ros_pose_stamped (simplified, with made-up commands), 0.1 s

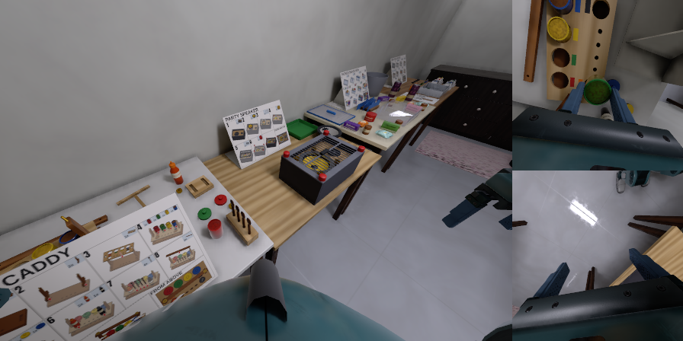R 325 -462 283, 0 0 -100, 0 100 0, 110. L 154 647 172, 13 -14 -98, -70 -71 1, 47. Base. Camera 113 3 606, 74 3 -67, 4 -100 0
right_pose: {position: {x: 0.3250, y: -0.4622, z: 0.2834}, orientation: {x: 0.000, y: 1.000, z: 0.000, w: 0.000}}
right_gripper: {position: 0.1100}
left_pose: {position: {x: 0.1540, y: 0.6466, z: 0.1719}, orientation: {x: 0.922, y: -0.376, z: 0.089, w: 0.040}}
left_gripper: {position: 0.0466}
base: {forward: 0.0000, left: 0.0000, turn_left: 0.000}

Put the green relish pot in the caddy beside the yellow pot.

right_pose: {position: {x: 0.3250, y: -0.4622, z: 0.2833}, orientation: {x: 0.000, y: 1.000, z: 0.000, w: 0.000}}
left_pose: {position: {x: 0.2102, y: 0.6721, z: 0.1629}, orientation: {x: 0.887, y: -0.451, z: 0.089, w: 0.046}}
left_gripper: {position: 0.0366}
base: {forward: -0.0001, left: 0.0000, turn_left: 0.000}
